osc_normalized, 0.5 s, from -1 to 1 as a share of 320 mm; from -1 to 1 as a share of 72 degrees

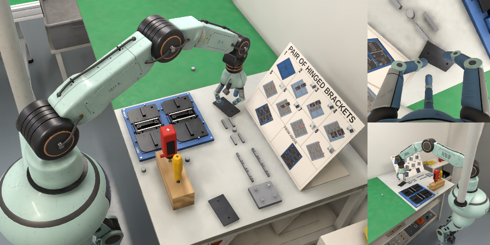R 623 192 857, 2 -7 -100, -29 95 -7, 45, tips 0 -11 143, 35 20 146, -35 20 146. Base. Camera 72 -754 1927, 24 63 -74, 93 -36 -1

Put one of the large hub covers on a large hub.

[-0.004, -0.007, -0.076, 0.004, 0.011, 0.007, 0.28, 0.000, -0.003, 0.001, 0.000, 0.000, 0.000, 0.000, 0.000, 0.000, 0.000, 0.000, 0.000]
